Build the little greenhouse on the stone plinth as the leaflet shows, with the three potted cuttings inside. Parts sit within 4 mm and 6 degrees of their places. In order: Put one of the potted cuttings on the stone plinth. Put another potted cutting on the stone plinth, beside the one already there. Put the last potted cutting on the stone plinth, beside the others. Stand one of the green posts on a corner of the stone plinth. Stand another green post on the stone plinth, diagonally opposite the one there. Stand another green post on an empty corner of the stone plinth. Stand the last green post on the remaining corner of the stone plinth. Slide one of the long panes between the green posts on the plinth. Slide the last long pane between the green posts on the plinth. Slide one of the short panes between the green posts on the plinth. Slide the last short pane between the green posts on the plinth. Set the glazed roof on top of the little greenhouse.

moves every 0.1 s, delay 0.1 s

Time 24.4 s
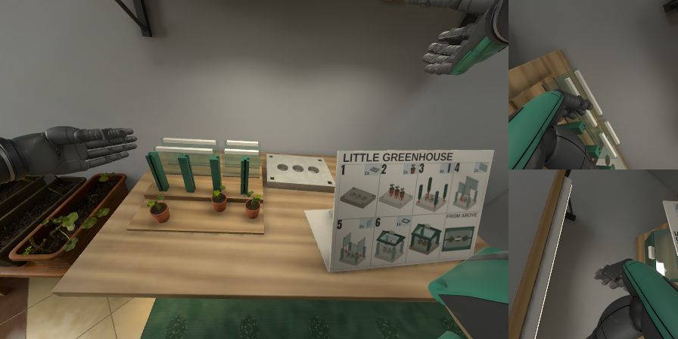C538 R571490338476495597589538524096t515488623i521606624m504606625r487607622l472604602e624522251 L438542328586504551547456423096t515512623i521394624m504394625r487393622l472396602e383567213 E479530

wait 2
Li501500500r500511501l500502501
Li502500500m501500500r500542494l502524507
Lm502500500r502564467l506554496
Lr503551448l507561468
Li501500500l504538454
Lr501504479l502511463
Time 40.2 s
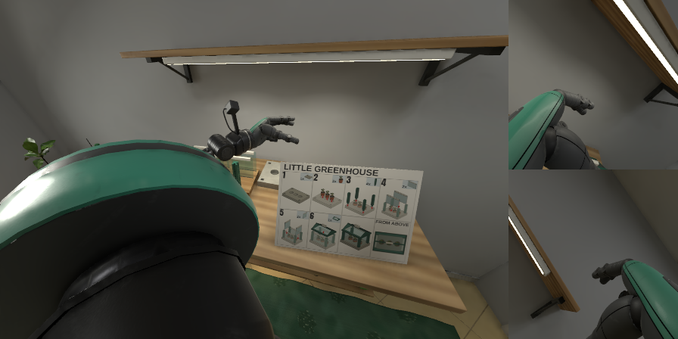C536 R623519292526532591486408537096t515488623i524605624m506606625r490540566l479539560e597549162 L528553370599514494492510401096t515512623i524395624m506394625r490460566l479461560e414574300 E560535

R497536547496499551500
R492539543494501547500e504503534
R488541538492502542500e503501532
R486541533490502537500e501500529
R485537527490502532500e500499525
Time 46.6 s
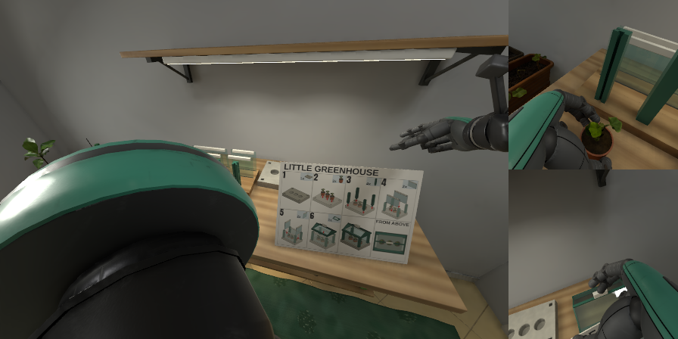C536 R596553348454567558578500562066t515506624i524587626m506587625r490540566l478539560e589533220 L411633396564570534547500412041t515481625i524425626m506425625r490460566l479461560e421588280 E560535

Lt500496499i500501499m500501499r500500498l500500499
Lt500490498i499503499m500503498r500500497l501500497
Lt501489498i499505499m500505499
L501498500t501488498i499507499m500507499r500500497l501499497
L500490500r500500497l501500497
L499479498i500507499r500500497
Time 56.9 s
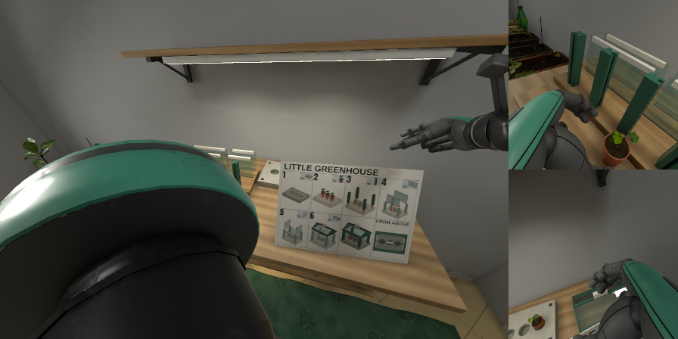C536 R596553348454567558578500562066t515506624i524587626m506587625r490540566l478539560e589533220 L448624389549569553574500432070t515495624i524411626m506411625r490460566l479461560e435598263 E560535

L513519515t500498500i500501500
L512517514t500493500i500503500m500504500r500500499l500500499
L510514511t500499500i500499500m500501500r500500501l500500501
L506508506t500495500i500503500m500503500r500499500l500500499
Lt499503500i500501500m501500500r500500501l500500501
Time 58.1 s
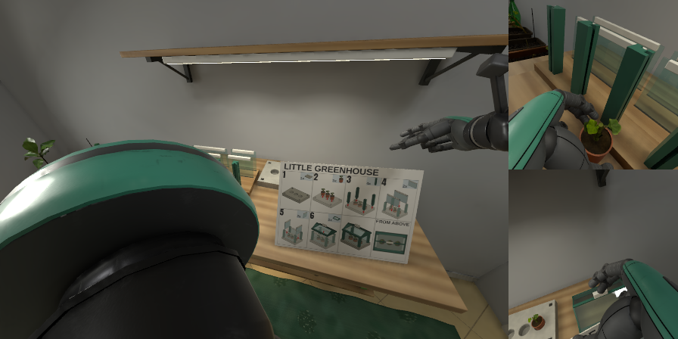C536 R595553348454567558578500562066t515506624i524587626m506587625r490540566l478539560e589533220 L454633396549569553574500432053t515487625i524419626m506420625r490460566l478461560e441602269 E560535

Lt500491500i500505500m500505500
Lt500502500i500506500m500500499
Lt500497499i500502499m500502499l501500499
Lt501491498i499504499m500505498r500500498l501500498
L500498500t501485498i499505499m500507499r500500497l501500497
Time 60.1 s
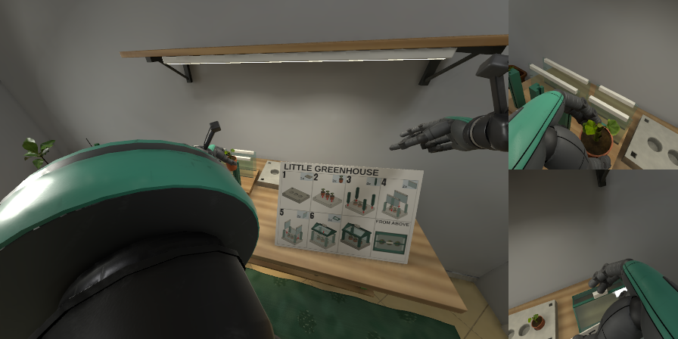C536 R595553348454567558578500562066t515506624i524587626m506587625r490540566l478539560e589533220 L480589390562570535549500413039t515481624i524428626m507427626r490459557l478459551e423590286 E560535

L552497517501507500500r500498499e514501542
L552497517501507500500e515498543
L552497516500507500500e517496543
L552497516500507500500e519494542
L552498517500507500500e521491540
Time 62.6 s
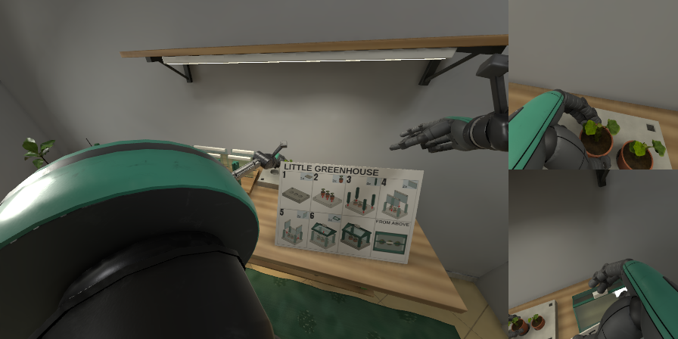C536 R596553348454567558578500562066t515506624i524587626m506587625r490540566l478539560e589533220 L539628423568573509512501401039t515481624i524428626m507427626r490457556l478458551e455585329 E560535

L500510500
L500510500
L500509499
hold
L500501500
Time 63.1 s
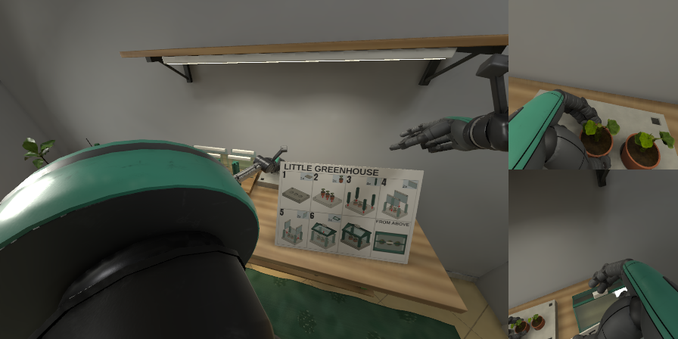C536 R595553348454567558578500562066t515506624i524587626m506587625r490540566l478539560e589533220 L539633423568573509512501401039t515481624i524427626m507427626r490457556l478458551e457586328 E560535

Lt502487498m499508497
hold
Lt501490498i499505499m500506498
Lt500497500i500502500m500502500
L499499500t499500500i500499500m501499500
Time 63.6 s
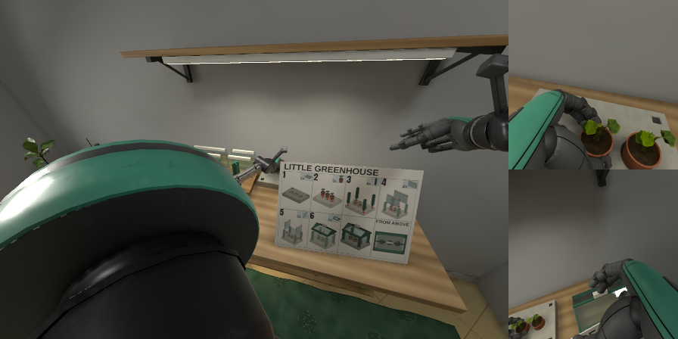C536 R596553348454567558578500562066t515506624i524587626m506587625r490540566l478539560e589533220 L539633423567573509512501401039t516482624i524428625m506427625r490457556l478458551e457586328 E560535

Lt499501500i500498500m500498500
L498497499t500501500i500498500m500498500
L493488498t500502500i500498500m500498500
L487479498t500505500i500494500m500494500r500501501l500501501
L483472497t500510500i500489500m500489500r500501502
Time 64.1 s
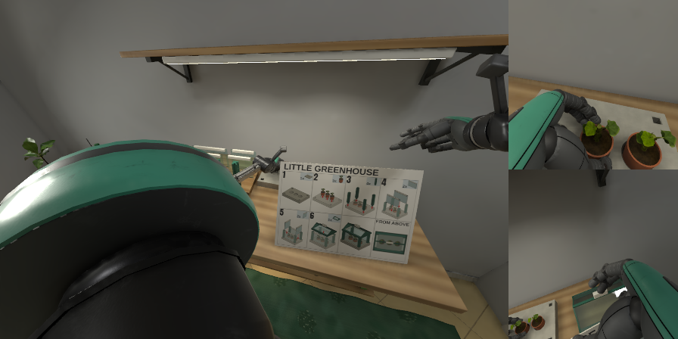C536 R595553348454567558578500562066t515506624i524587626m506587625r490540566l478539560e589533220 L536630423567573509512501401045t515484625i524425626m507424625r490457556l478458551e453584328 E560535

L483468497t500511500i500487500m500487500r500502506l501502505
L489459498500499500500m500491500r500501504l501501504
L494451498500497500500r500503504l501502504e485485504
L491449494500496500500t500501500r500501505l500501504e484486502
L484454488500497500500l500500504e480491495
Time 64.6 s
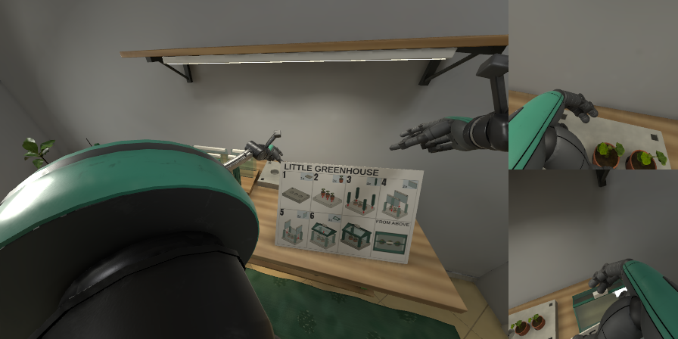C536 R596553348454567558578500562066t515506624i524587626m506587625r490540566l478539560e589533220 L530609421567573511515502401070t515496625i524411626m507411625r490460562l479461556e443578329 E560535

L472467480499497500500
L462479474499497500500
L456487471500497500500r500500501
L455491469500497500500
L455493469499497500500
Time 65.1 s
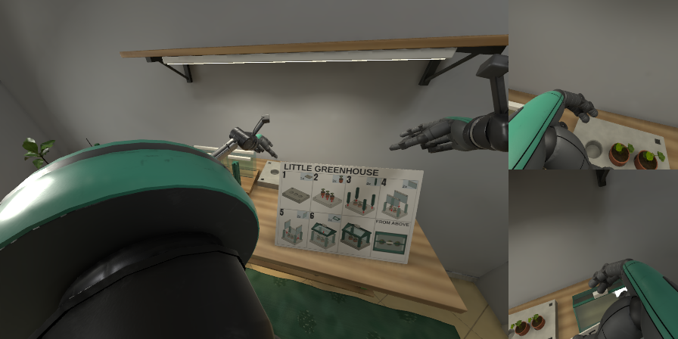C536 R596553348454567558578500562066t515506624i524587626m506587625r490540566l478539560e589533220 L513595410566573515521502402070t515496625i524411626m507411625r490460566l478461560e429581314 E560535

L455493469499497500500e477506457
L455493470499497500500e477502456
L455493469499497500500e481501455
L455493469499497499500e484500453
L455493469500497499500e487498452
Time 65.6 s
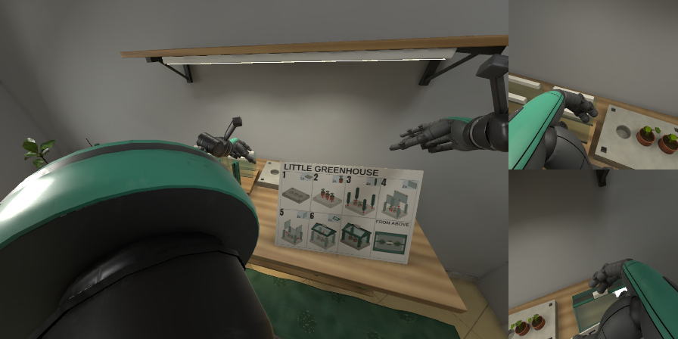C536 R596553348454567558578500562066t515506624i524587626m506587625r490540566l478539560e589533220 L489590394565574519527501404070t515496625i524411626m507411625r490460566l478461560e418583291 E560535

L454495470500497500500e490496451
L455499470499496500500e494495450
L460513473499496500500e500497451
L468530478500496499500e506501454
L481543486500496499500e512507465
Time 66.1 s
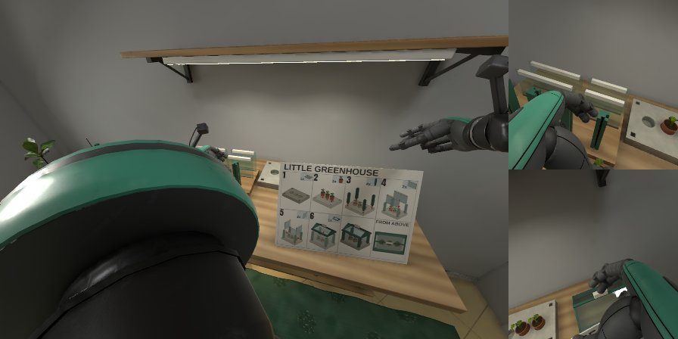C536 R596553348454567558578500562066t515506624i524587626m506587625r490540566l478539560e589533220 L467592380564574523534501406070t515496625i524411626m507411625r490460566l478461560e416582266 E560535

L492550494499496500500
L500552499499497500500
L503549501500497500500
L507537503
L510524504
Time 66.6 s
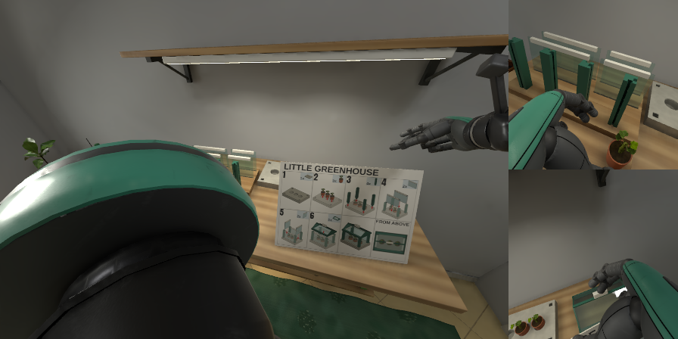C536 R595553348454567558578500562066t515506624i524587626m506587625r490540566l478539560e589533220 L464617377563573527539500408070t515496625i524411626m507411625r490460566l478461560e425589259 E560535

L507512503
hold
hold
hold
hold
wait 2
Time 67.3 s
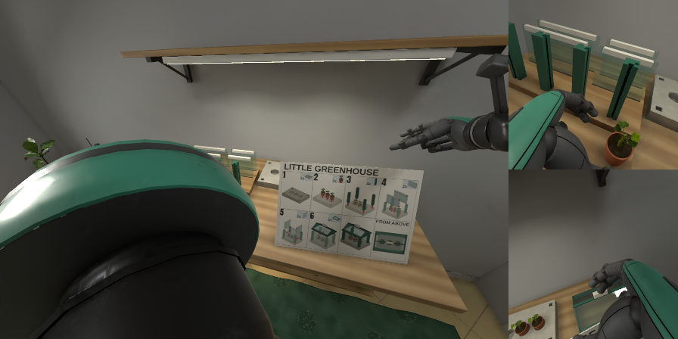C536 R596553348454567558578500562066t515506624i524587626m506587625r490540566l478539560e589533220 L466621379562573527539500408070t515496625i524411626m507411625r490460566l478461560e426591260 E560535

hold
L508507503t500496500i499504500m500504500
L516514507
L520519509e511512511
L519520509499499500500t500497500i500501500m500502500r500500499e503505513
L517518507t500499500m500501500r499500500e498501513
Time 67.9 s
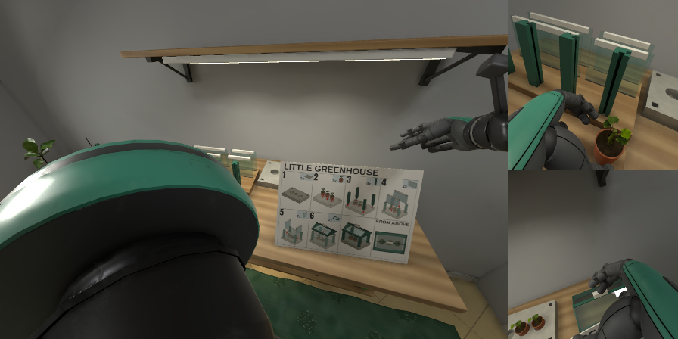C536 R595553348454567558578500562066t515506624i524587626m506587625r490540566l478539560e589533220 L473629382562573527540500408063t515492625i523414626m507414625r490460566l478461560e429594264 E560535

L514514506t500497500i500501500m500502500r500500499e498500511
L508509503t500501500m499500500r500500501e499501507
Lm500499500
Lm500499500
L500499500
Lt500498500i500502500m500503500
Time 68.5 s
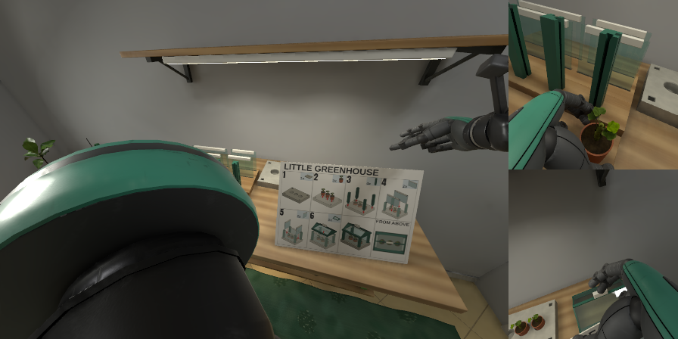C536 R596553348454567558578500562066t515506624i524587626m506587625r490540566l478539560e589533220 L477633383562573527540500408062t515492625i523415626m506415626r490460567l478461560e429594268 E560535

Lt500492500i500508500m500509500
Lt500489500i500511500m500512500
Lt500489500i500511500m500512500
Lt500490500i500506500m500506500
Lt500501500i500501500m500501500
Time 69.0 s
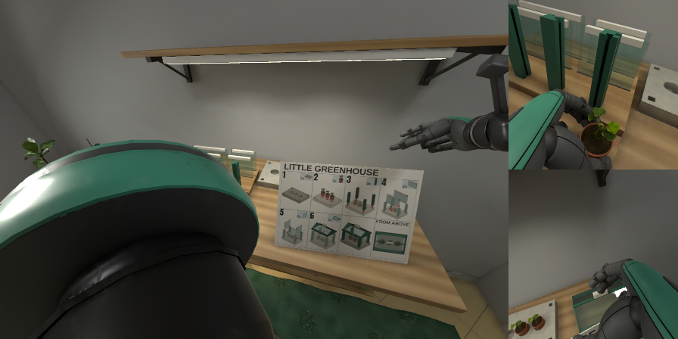C536 R596553348454567558578500562066t515506624i524587626m506587625r490540566l478539560e589533220 L477633383562573527540500408041t515482625i523427626m506426626r490460567l478461560e429595268 E560535

Lt500496499i500502499m500503499r500500499l501500499
Lt500491498i500505499m500506498r500500497l501500497
L500498500t500487498i500506499
L500491500m500506498r500500497e492494502
L500481500t501486498i499507499m500508498r500500497l500500498e485488504
L499469499r500500497l501500498e485488504
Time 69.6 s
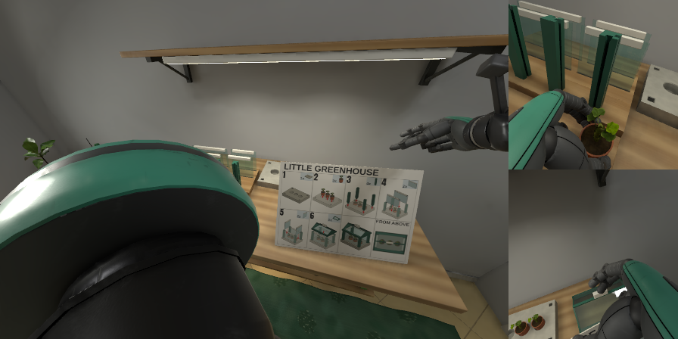C536 R596553348454567558578500562066t515506624i524587626m506587625r490540566l478539560e589533220 L477631383562573527540499408039t515482625i524428625m506427625r490460563l479461557e426592268 E560535

L499460499i499507499r500500497l501499498e488491504
L500453499500499500500r500500497l500499498e490492505
L501448501e490491510
L505447505r500499497l500500498e496497517
L510451510500499500500
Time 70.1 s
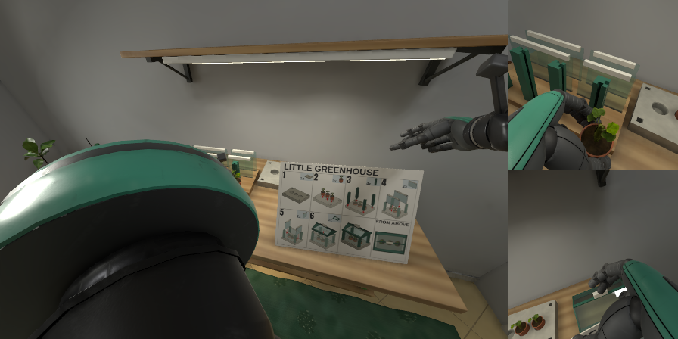C536 R596553348454567558578500562066t515506624i524587626m506587625r490540566l478539560e589533220 L477608384562574528541500409039t515482625i524428626m507428625r490460559l479460554e421589273 E560535

L520462520l500499498
L529476530500499500500
L535491536500499500500t502486497r499499499
L537502537e517502548
L537508537501499500500e519499545
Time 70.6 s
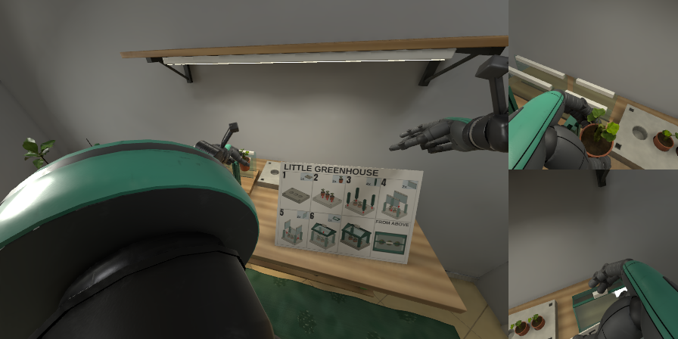C536 R596553348454567558578500562066t515506624i524587626m506587625r490540566l478539560e589533220 L491594397562574528543499409039t515482624i524428626m507428625r490459557l478459551e428591297 E560535

L536509537501498500500r500498499e522498542
L537509537e525496540
L537509537e527494538
L537510537e530493536
L536513535500499500500e531493532
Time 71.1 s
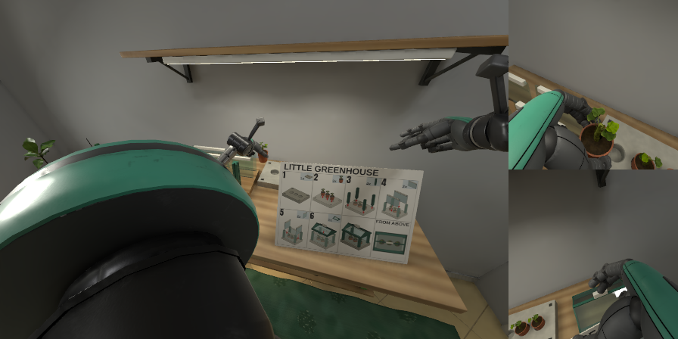C536 R596553348454567558578500562066t515506624i524587626m506587625r490540566l478539560e589533220 L511599417561573530544500410039t516482624i524428626m507428625r490457556l478459551e442588319 E560535

L531523529e530497523
L523535522501499500500e526503511
L513545511501499500500e519509500
L505547503e512511493
L501540498e508510492
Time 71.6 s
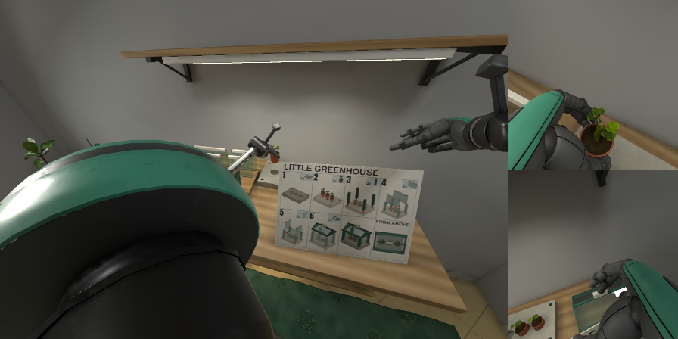C536 R595553348454567558578500562066t515506624i524587626m506587625r490540566l478539560e589533220 L523615428560574531546500411039t516482624i524428626m507428625r490457556l478459551e453589324 E560535

L500528498e506507494
L501515498e503504497
L500505499500499500500
hold
hold
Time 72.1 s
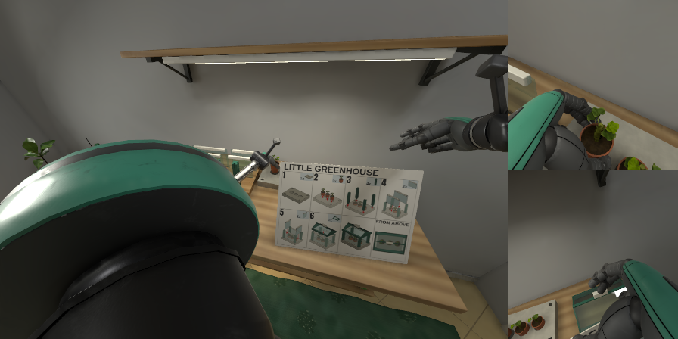C536 R596553348454567558578500562066t515506624i524587626m506587625r490540566l478539560e589533220 L523625428560573531546500411039t516482624i524428626m507428625r490457556l478459551e455591322 E560535

L501504500501500501500
L501510501
L501513500501500501500
L500512500
L500511500
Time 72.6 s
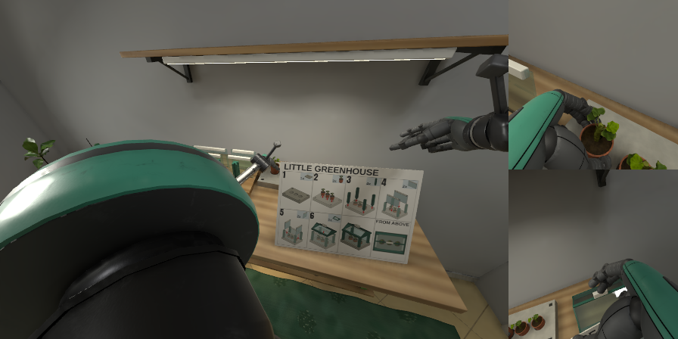C536 R596553348454567558578500562066t515506624i524587626m506587625r490540566l478539560e589533220 L523630428559574532546501411039t516482624i524428626m507428625r490457556l478459551e457592321 E560535

L500511500
L500507499
hold
hold
Lt500493499i500504499m500504499
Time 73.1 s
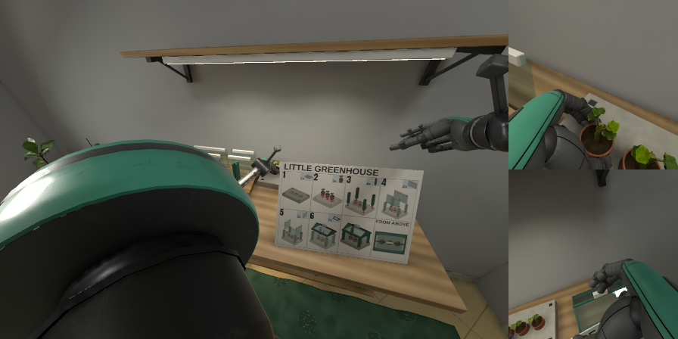C536 R596553348454567558578500562066t515506624i524587626m506587625r490540566l478539560e589533220 L523633428559574532546502411039t516482624i524428626m507428625r490457556l478459551e458593321 E560535

L499499500t499500500i500501500m500501500
L499498500t500501500i500499500m500499500
L499496499t500501500i500498500m500498500
L497490497t500501500i500497500m500497500
L496482495t500502500i500497500m500497500
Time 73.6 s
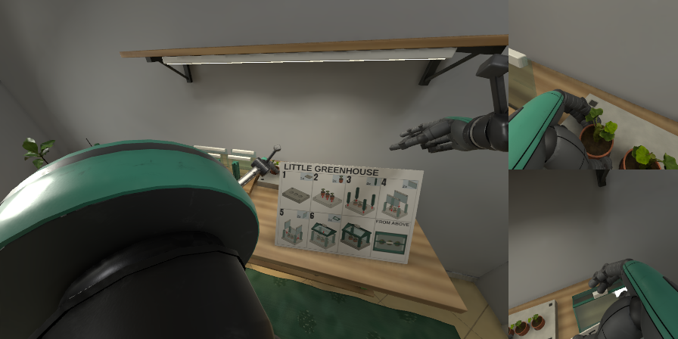C536 R596553348454567558578500562066t515506624i524587626m506587625r490540566l478539560e589533220 L523631428559574532546502411044t516484624i524426626m507425626r490457556l478459551e456593321 E560535

L498472490t500508500i500491500m500491500r500501504l500501502
L500464486t500509500i500489500m500489500l501502505e484495499
L500456485t499506500r500502507l500501504e484493501
L499450486500499500500e487493502
L496447486500497499500r500499503l500500502e489493503
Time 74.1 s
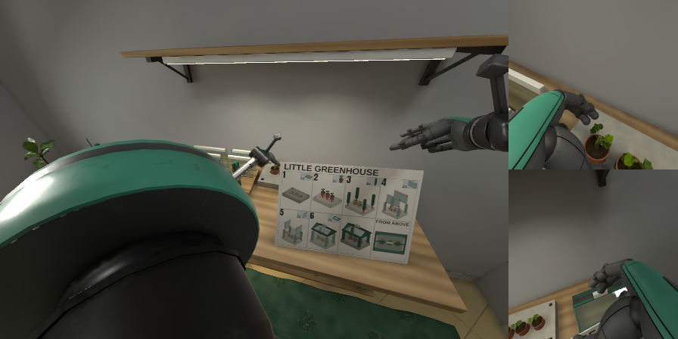C536 R596553348454567558578500562066t515506624i524587626m506587625r490540566l478539560e589533220 L522612422559574533547502412063t515492624i524414626m507414626r490459563l478460556e449590320 E560535

L491447486500496499500r500500502
L478455484501494499500r500500502
L464467481501492499500l500500502
L453481479501489498500
L448492479502488498500r500501501e480510467
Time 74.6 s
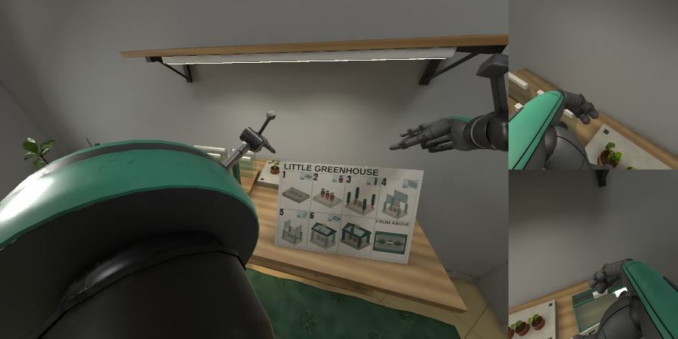C536 R595553348454567558578500562066t515506624i524587626m506587625r490540566l478539560e589533220 L508591413556572542558502419064t515493624i524414626m507413626r490459565l478460558e442591315 E560535

L446498480502488498500l501500501e480509463
L445500480502488498500e483508462
L445501480501487498500l501501501e486508461
L445502480501487498500e489507461
L445502481502487498500e491505461
